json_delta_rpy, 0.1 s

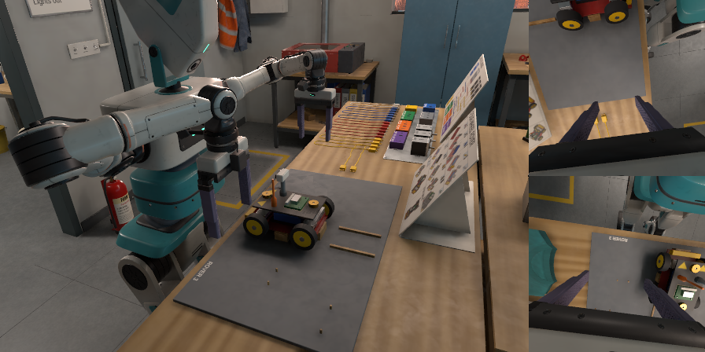R 340 -198 203, 1 1 -100, 1 100 1, 128. L 340 379 177, 0 0 -100, -100 1 0, 84. Base. Camera 732 -789 658, -41 79 -46, 90 43 -5

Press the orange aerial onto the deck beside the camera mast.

{"right": {"position": {"x": -0.1, "y": -23.8, "z": -3.0}}}
